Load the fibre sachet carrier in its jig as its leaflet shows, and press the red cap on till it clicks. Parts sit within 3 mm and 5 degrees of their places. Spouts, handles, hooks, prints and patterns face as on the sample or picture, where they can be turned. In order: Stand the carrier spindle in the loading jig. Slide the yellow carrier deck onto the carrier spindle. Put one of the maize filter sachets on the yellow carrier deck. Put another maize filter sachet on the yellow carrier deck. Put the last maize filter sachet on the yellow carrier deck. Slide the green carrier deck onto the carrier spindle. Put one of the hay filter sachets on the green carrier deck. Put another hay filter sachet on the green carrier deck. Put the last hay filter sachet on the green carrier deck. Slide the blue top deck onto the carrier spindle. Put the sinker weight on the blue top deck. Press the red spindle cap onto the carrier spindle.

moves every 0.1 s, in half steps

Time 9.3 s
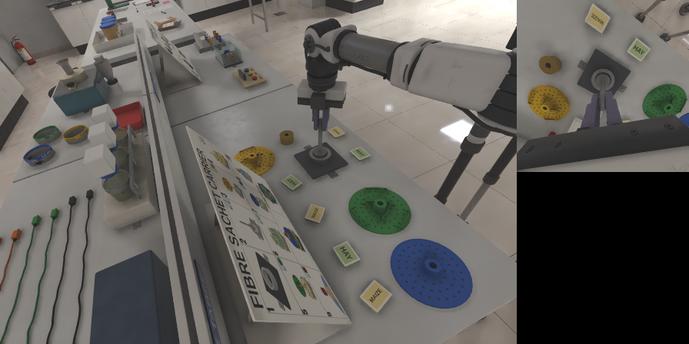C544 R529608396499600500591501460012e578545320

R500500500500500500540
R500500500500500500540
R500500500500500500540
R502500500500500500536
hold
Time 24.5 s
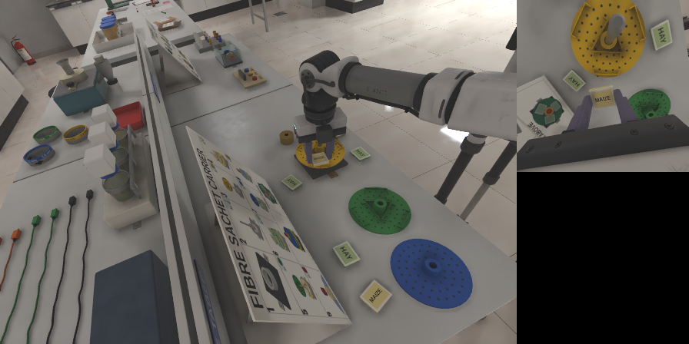C544 R525615376500600500600500508041e586548310

R516516564500542500500
R510536545500526500500
R504542523
R502536509502502500500
R500522500
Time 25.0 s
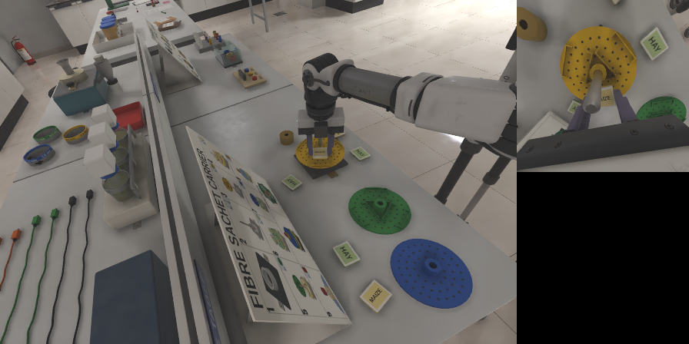C544 R528623387500600500599500486041e580552314

R500508500500500500500
hold
hold
R500506500
R500514500
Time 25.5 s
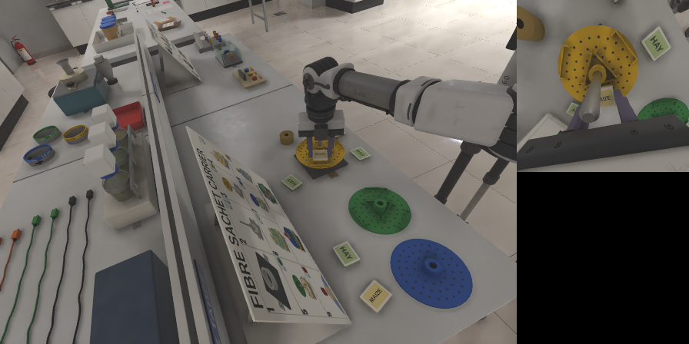C544 R528624387500600500599500486041e580553314

R500520500
R500518500
R502512500
hold
hold
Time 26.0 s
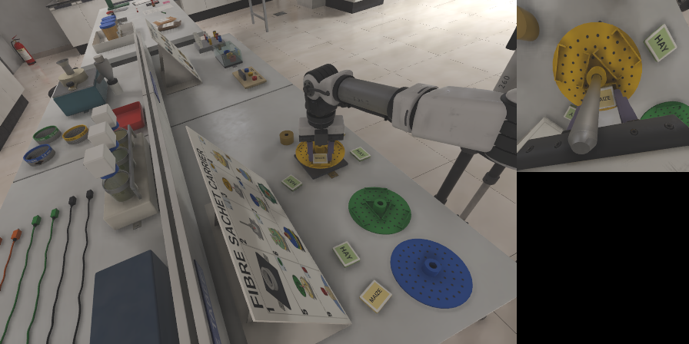C544 R528628387500600500599500486041e580555314

hold
R500500500500500500520
hold
hold
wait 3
R500496500
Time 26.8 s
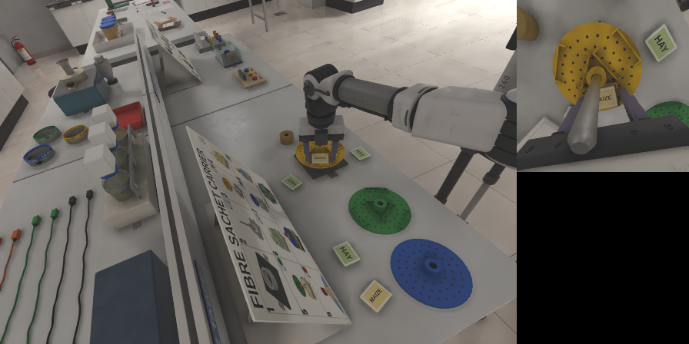C544 R528628387500600500599500486061e580555314

R500482500
R501466496
R503456474500496500500
R506454448500490500500
R509466414500482500500
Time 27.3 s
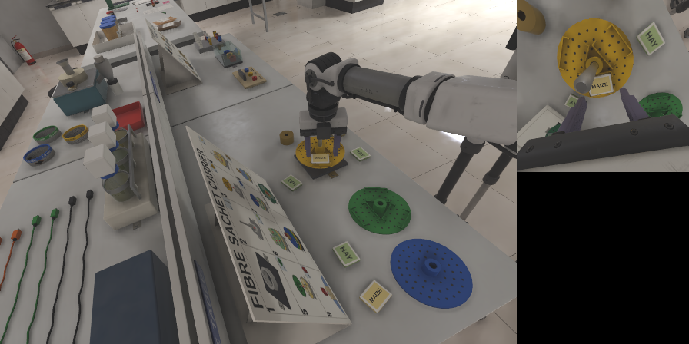C544 R529619381500600500599500490061e584550311

R511480392500476500500
R513492380500470498500
R515500381500466500500
R513502382500462500500
R513502382500460500500
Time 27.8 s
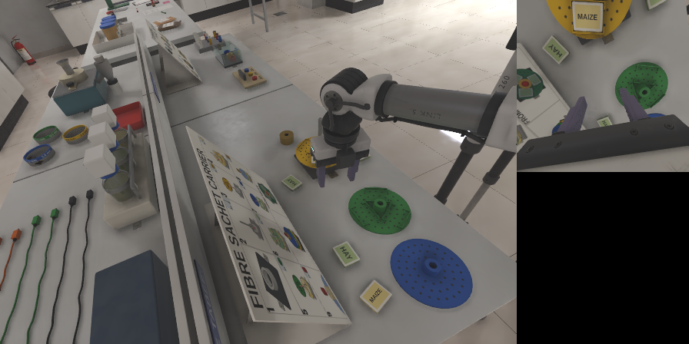C544 R532617351500600500598500518061e604548296

R513504382500460500500
R513504382498462500500
R513504380498462498500
R513504380500464498500
R513510380500468500500
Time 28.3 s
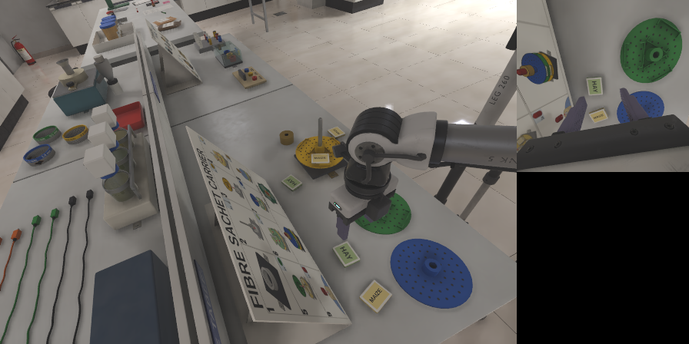C544 R536618319500600500586499551061e620549289

R512518384500472500500
R511536402500482500500
R508548428500490500500
R504548460
R501538486498498502500
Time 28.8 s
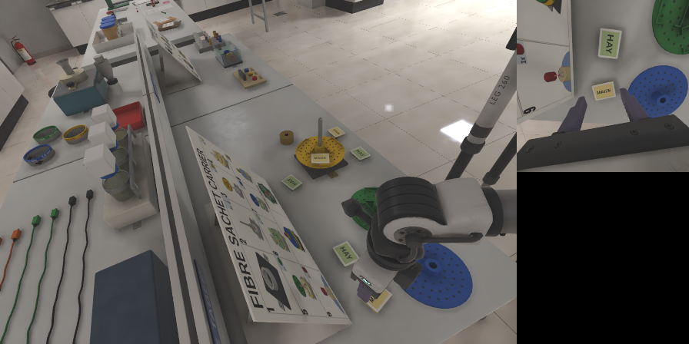C544 R539627297500600501577499564061e627555286

R500522498
R500508500
hold
hold
R504510499
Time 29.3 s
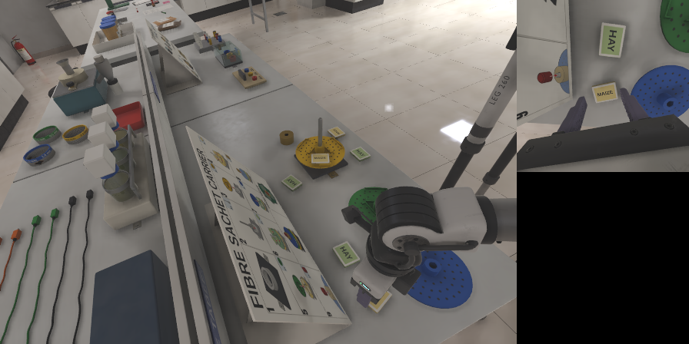C544 R539630296500600500577500564061e627556285

R509522496
R509530496
R507532497500502500500
R502528498
R500520498
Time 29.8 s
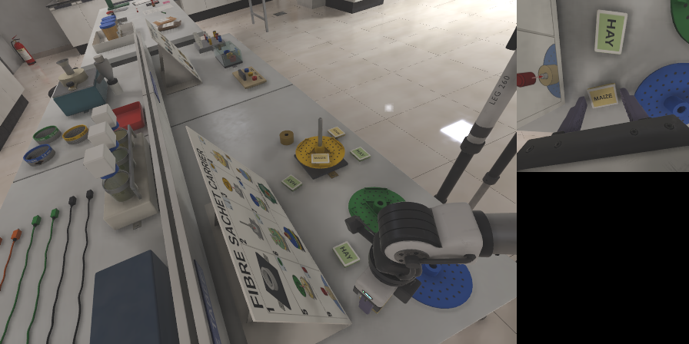C544 R541637295500600500578500563061e628559285

R500510500
hold
hold
R500500500500500500478
hold
hold
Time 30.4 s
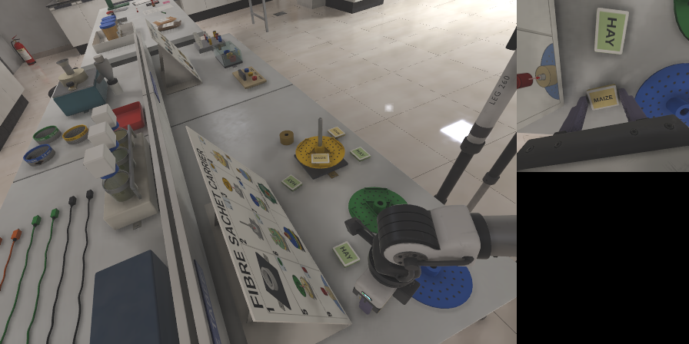C544 R541638295500600500578500563050e628560285

hold
hold
hold
R500498500
R500488500
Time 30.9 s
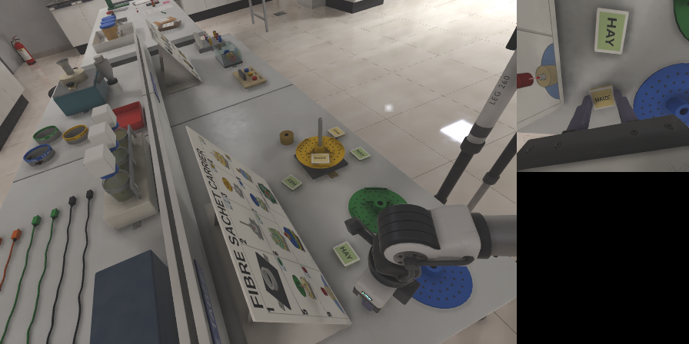C544 R541638295500600500578500563040e628560285

R499474504
R496466530500510500500
R491464557500522500500
R487460577500536500500
R486456585500550500500
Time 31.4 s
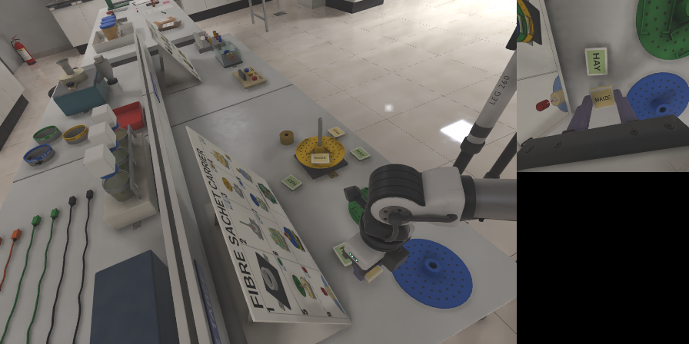C544 R539628308500600500588500547040e626555286

R483456586500560500500
R482460582500566500500
R480466580500568500500
R478470579500570500500
R477474577500572500500
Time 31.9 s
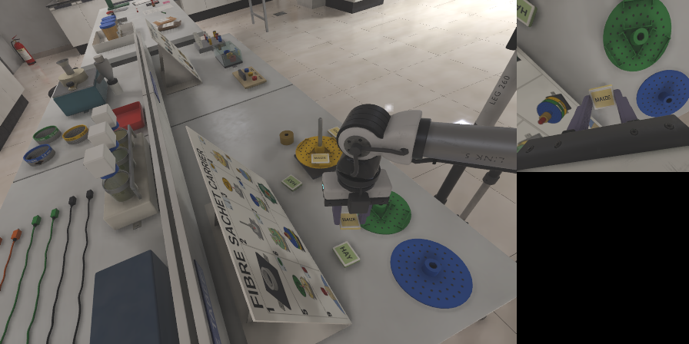C544 R533619330500600500599500486040e615552290

R475478577502572500500
R477484575502574500500
R475488575502574502500
R475492575500574502500
R475494575500574502500
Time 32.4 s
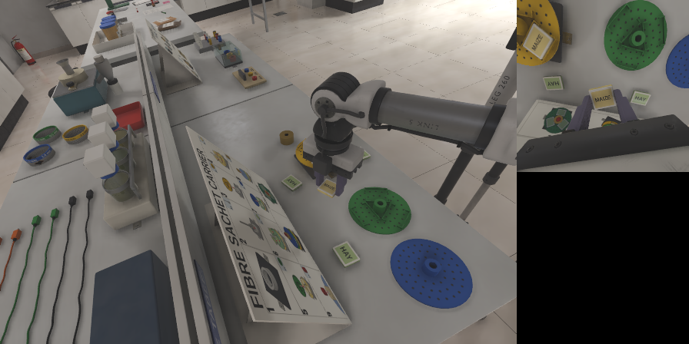C544 R526615350500600500568500426040e601552297

R475496575500574500500
R477496575502574500500
R477498577502574502500
R477498579500574502500
R478500581500572500500
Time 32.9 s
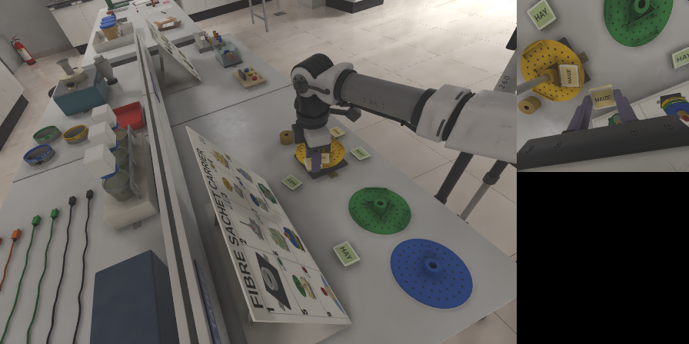C544 R520614371500600501506501400040e587555307

R477502585500570500500
R477504587502566500500
R482506590502564502500
R495514587500558502500
R509522581500548500500
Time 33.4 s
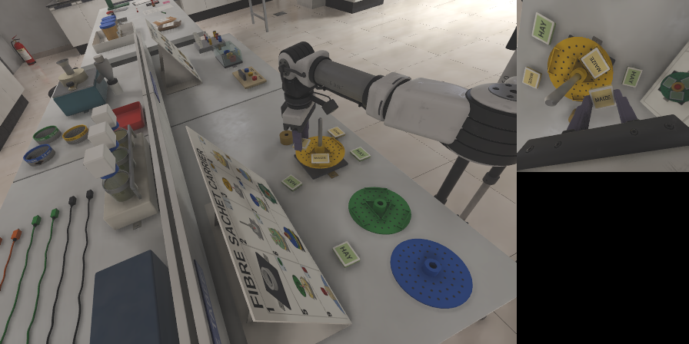C544 R516616394500600500450501413040e573558322

R524528566500534500500
R532530547500522500500
R525528527
R512524512502502500500
R504514503
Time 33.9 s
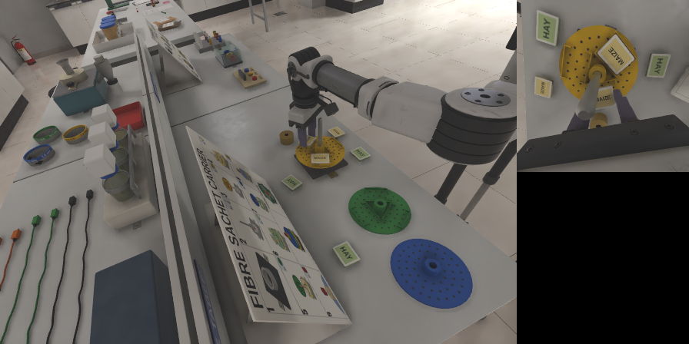C544 R521624403501600501438501421040e570561327

R502504500
hold
R500500500
R500502500
R498508500
R496516499
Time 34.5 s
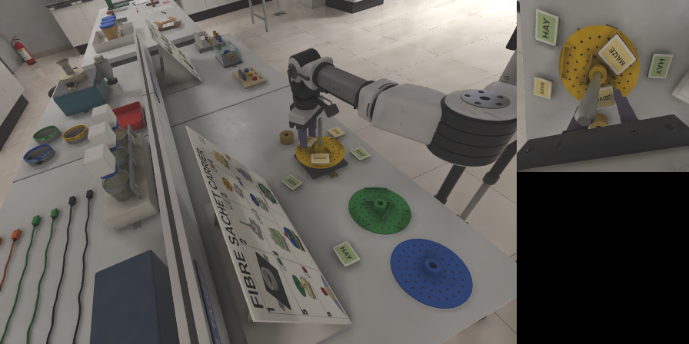C544 R521624403501600501438501421040e570562327

R496520499
R498518500
R500510500
hold
hold
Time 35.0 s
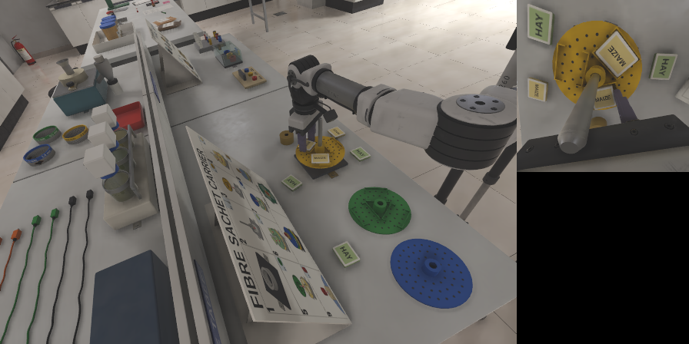C544 R521628403501600501438501421040e570564327

R500500500500500500521
hold
hold
hold
hold
hold
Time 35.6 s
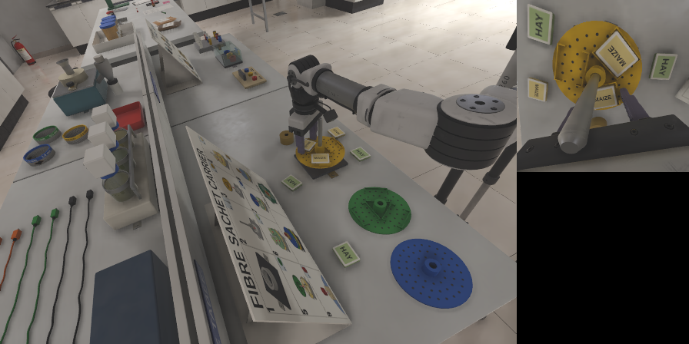C544 R521628403501600501438501421061e570564327

hold
R500488500
R502472500
R499456514500494502500
R497450536502482502500
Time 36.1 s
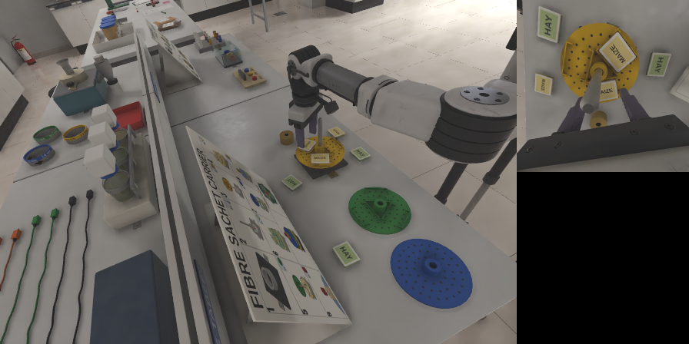C544 R521621405500600501441501419061e570561328

R498460565503468505500
R500478586503454507500
R508492593502446509500
R522500588502442511500
R544502566502440511500e486492540
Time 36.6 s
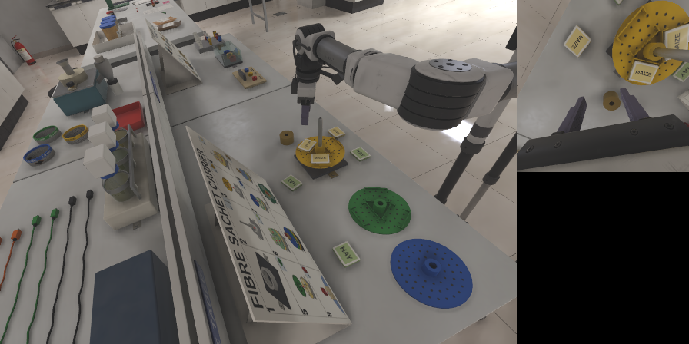C544 R524617427491600501483500402061e564556342

R565504541500440510500
R582508516500442510500
R592514498498444510500
R583528490498454508500
R565546488499466506500
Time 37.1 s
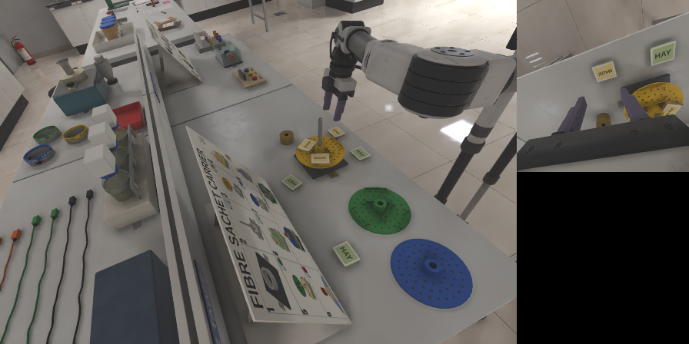C544 R545622429482598495530500404061e564552343

R538552491500480502500
R517544497500492500500
R504526499
R500510500
hold
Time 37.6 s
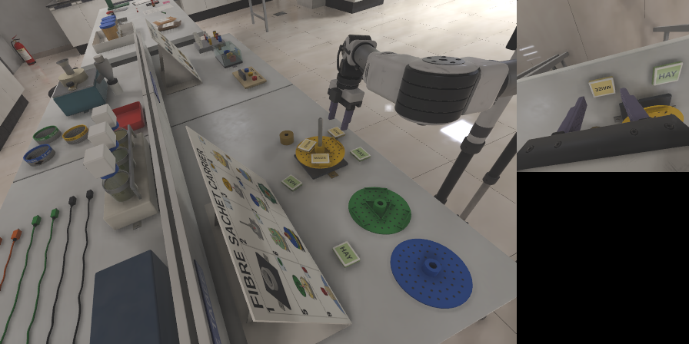C544 R549629428482598493535500406061e563555344

hold
R498512500
R496524497
R496532497500502500500
R498532500
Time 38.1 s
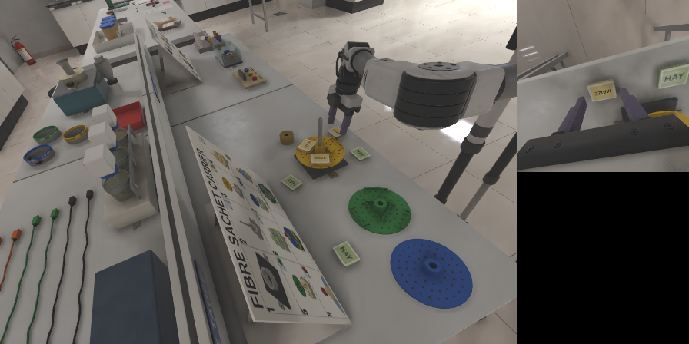C544 R548635428482598494535500406061e563557344

R500526500
R500518500
R500510500
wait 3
R500500500500500500478
hold
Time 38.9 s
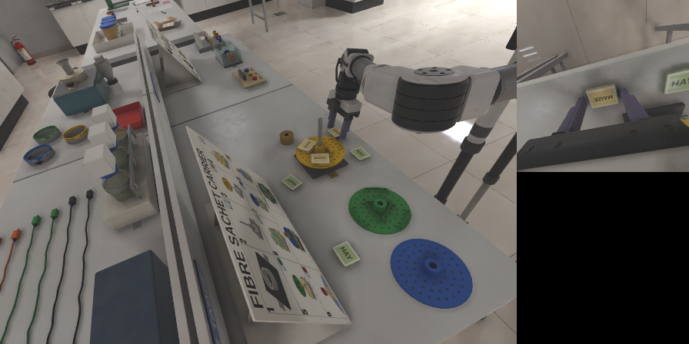C544 R548638428482598494534500406061e562560344

hold
hold
hold
hold
R500492500
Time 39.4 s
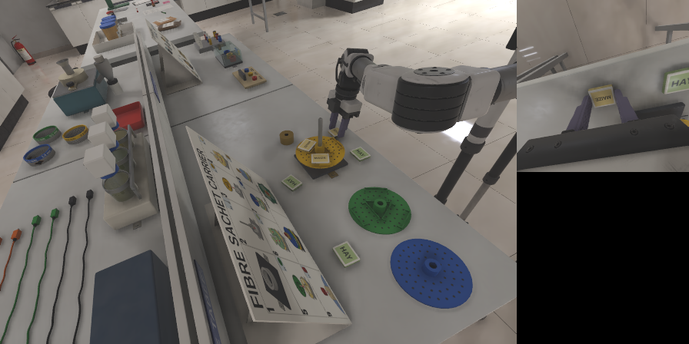C544 R548638428482598494534500406041e562560344

R500476500
R499454496
R498430491
R494422480500498500500
R487430463
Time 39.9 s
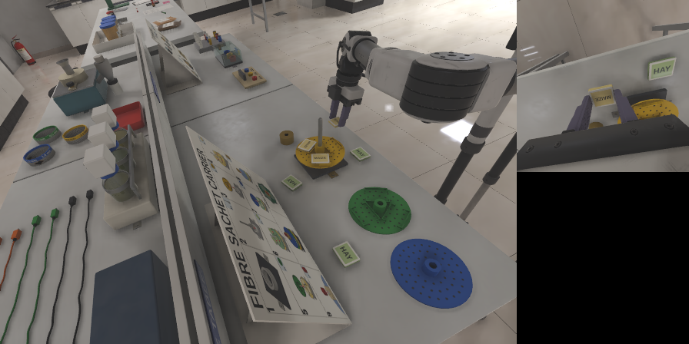C544 R547624426482598494535500406041e565552341

R479448441498498500500
R471462419
R468476412500498500500
R469486419
R475504438500498500500e528514452
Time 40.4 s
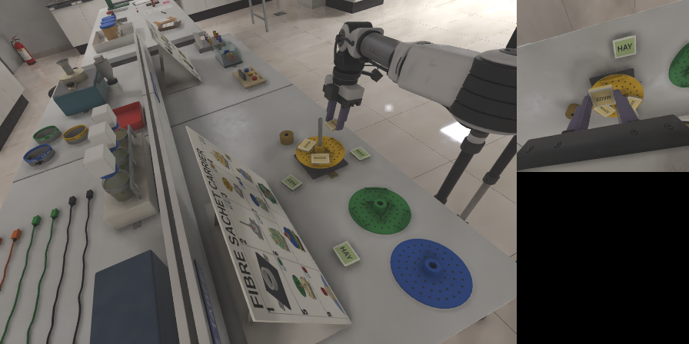C544 R540615406482598493536500407041e574548324

R485528460e514524470
R492542478
R496540491
R500528498
hold
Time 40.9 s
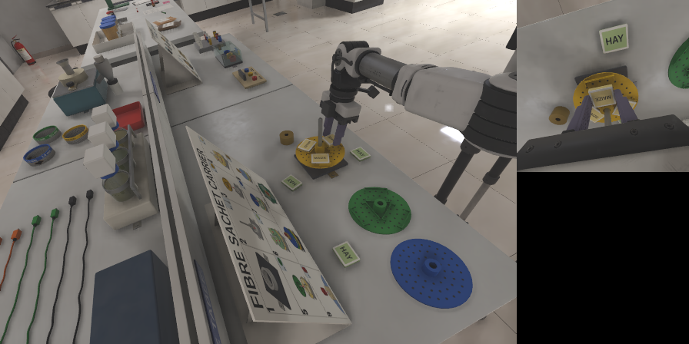C544 R538623400483598493537500407041e576553320

hold
hold
hold
R500508502
R502516502500498500500
R502520500
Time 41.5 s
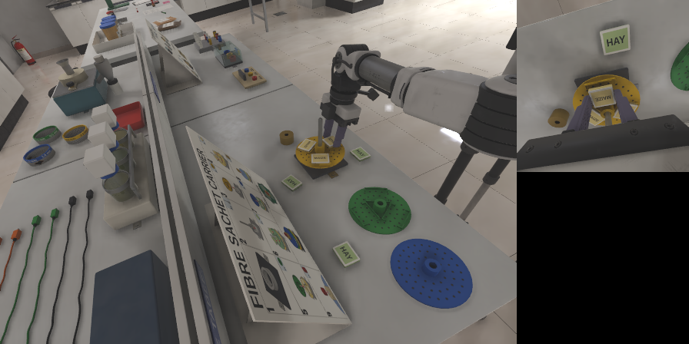C544 R539625401483598493537500407041e576554320

R500518500
R500512500
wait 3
R500500500500500500520
hold
hold
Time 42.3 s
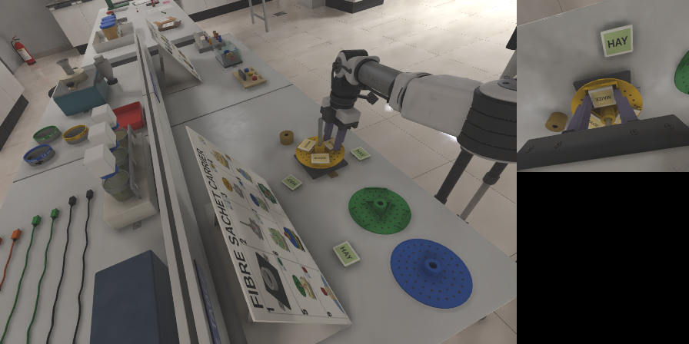C544 R539628401483598493538500407041e575555320

hold
hold
hold
R500490500
R500474500
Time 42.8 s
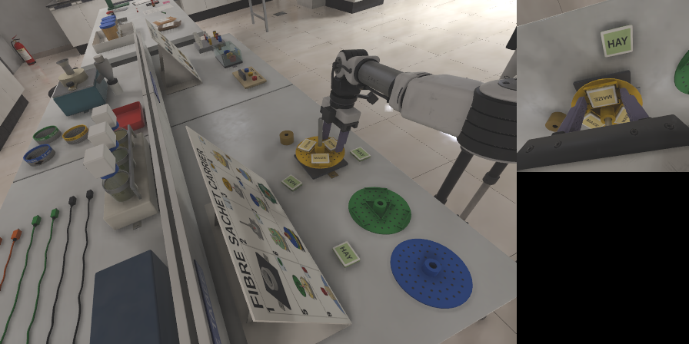C544 R539627401483598493538500407061e575555320

R504458491500504498500
R509450473503508493500
R518456449505514483500
R527472424507522475500
R534488409508530467500
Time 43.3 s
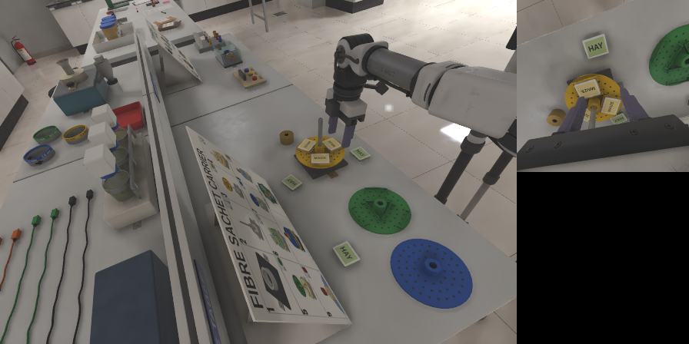C544 R542616391493600497528499404061e584552311

R537496403510534461500
R537498401506536458500
R538500399504536460500
R538502397500536459500e533498476
R539504395497534461500e529456489
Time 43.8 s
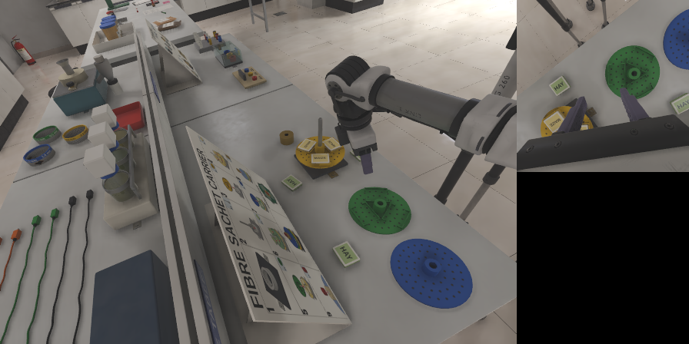C544 R553616364529596499496501400061e597557299

R532514406496526469500e523446496
R523532425496518481500e518480493
R513542452496510489500
R507542477
R501530494
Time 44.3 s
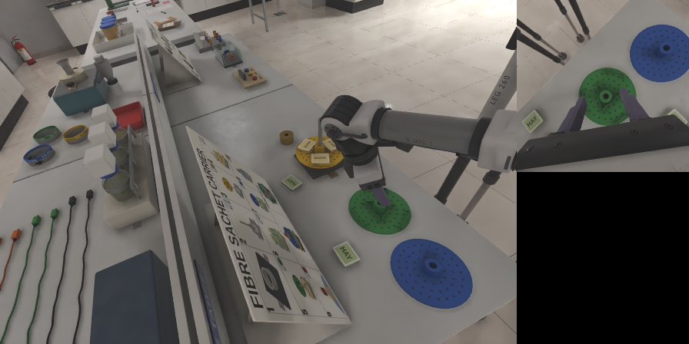C544 R558623347545589492482500402061e601553297

hold
hold
R500500500
hold
R502508500500500500481
R502520498
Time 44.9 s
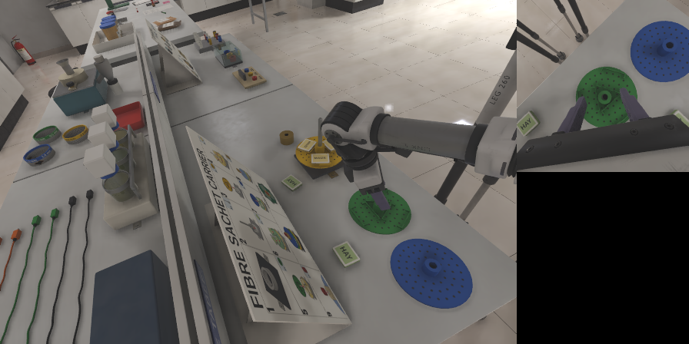C544 R559626347545589492482500402061e601554297

R502532498
R502536498
R502534500
R502526500
R500516500
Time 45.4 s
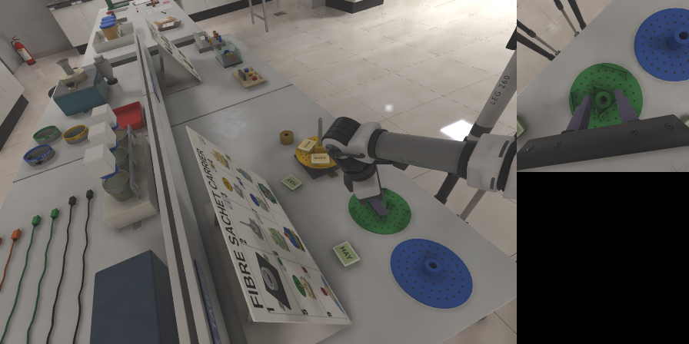C544 R559634347545589492482500402042e600559296

hold
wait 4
R500500500500500500460
R500500500500500500460
R500500500500500500460
hold
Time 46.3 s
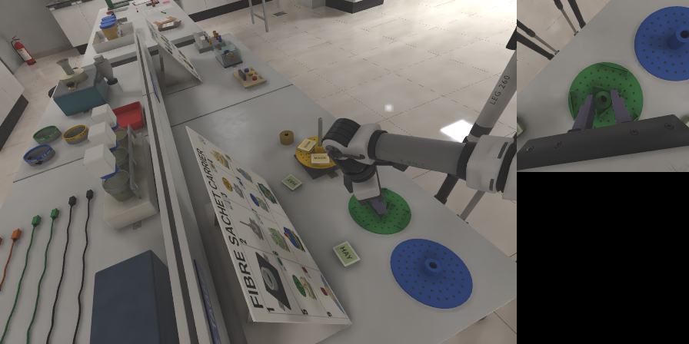C544 R559635347544589492482500402027e600559296

R500500500500500500471
hold
R500490500
R500474500
R500448500500496500500
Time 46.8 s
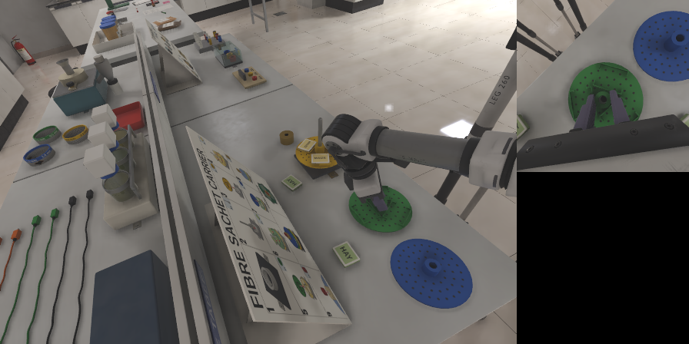C544 R559631347544589492482500402026e601558296

R500420502500488500500
R498400508500476498500
R495390513500466498500e518444503
R492390521500458498500e515440509
R485394534500454500500e510444512
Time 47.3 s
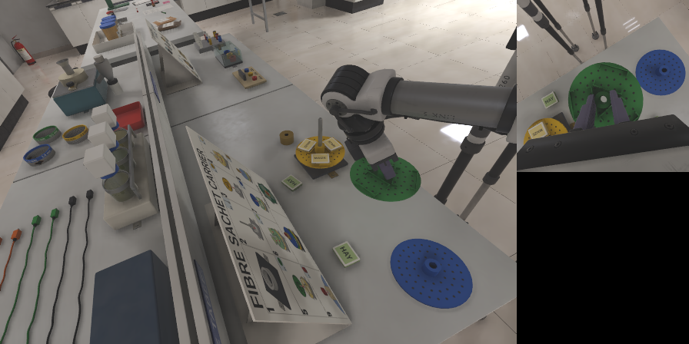C544 R558604351545589505511500401026e605545297

R476408548500452500500e496454520
R465430566500450498500e481462527
R453452583500450498500e467470534
R448466592500450500500e457494530
R445474595502450500500e452512529
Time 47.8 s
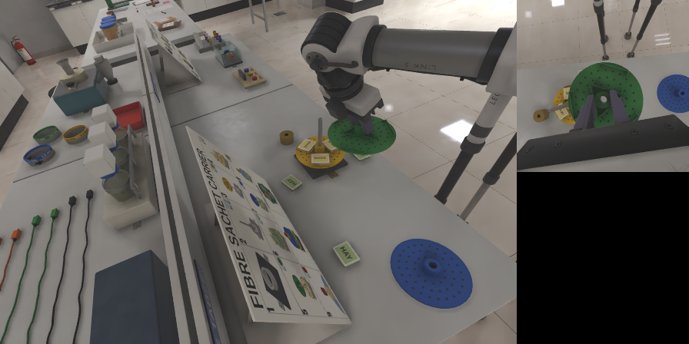C544 R546589371538589524554499416026e599536304

R444476597502452500500e451510533
R443480597502458500500e446516538
R443484597500464500500e445514544
R451500582500474500500e453508544
R466522561500486500500
